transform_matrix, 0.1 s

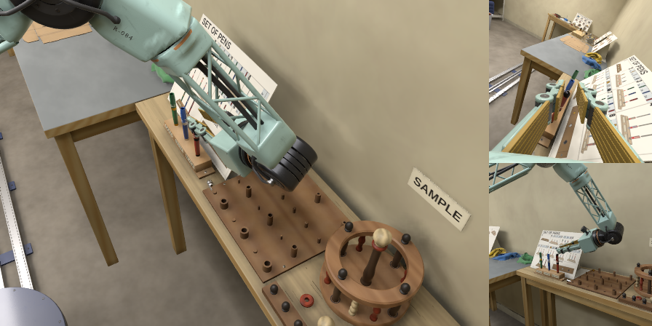R 770 -116 184, -10 94 -33, 94 20 29, 26. Camera 453 -895 869, 35 61 -71, 87 -49 0
matrix: -0.334 0.938 -0.099 0.770 0.279 0.198 0.939 -0.116 0.900 0.286 -0.328 0.184; gripper: 0.026

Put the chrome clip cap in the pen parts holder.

matrix: -0.545 0.833 -0.090 0.771 0.414 0.361 0.836 -0.111 0.729 0.419 -0.542 0.190
